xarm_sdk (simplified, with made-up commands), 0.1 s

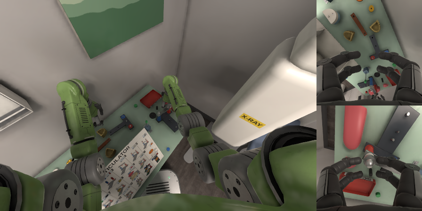R 607 -143 904, 0 0 -100, -87 49 0, 30, tips 18 -23 131, 18 23 130, -18 23 130, -18 -23 130. L 451 291 1063, 0 0 -100, 99 16 0, 37, tips 18 26 130, 18 -26 131, -18 -26 130, -18 26 130. Base. Head -7 56. Camera 105 -8 1658, 56 -7 -83, -12 -99 0
right.set_servo_cartesian([606.5, -143.1, 904.3, -180.0, -0.1, -119.2])
right.set_gripper_position(200)
right.move_thumb(18.5, -23.0, 130.8)
right.move_index(18.4, 22.6, 130.3)
right.move_middle(-18.4, 22.6, 130.2)
right.move_ring(-18.4, -22.8, 130.4)
left.set_servo_cartesian([451.0, 291.5, 1063.2, 179.7, 0.1, 99.0])
left.set_gripper_position(247)
left.move_thumb(18.2, 26.4, 130.2)
left.move_index(18.4, -26.2, 130.5)
left.move_middle(-18.4, -25.8, 130.3)
left.move_ring(-18.4, 25.7, 130.4)
base.move(0.0, 0.0, 0.0)
head.move(-6.9, 55.7)

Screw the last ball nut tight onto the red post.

right.set_servo_cartesian([603.5, -141.4, 904.0, -180.0, -0.1, -107.5])
right.set_gripper_position(198)
right.move_thumb(18.5, -22.7, 130.7)
right.move_index(18.4, 22.3, 130.4)
right.move_middle(-18.4, 22.7, 130.2)
right.move_ring(-18.4, -22.5, 131.1)
left.set_servo_cartesian([450.8, 291.4, 1063.3, 179.7, 0.1, 98.9])
left.set_gripper_position(245)
left.move_thumb(18.2, 25.6, 129.4)
left.move_index(18.4, -25.7, 129.9)
left.move_middle(-18.4, -25.3, 130.0)
left.move_ring(-18.4, 25.9, 130.4)
base.move(0.1, -0.1, 0.0)
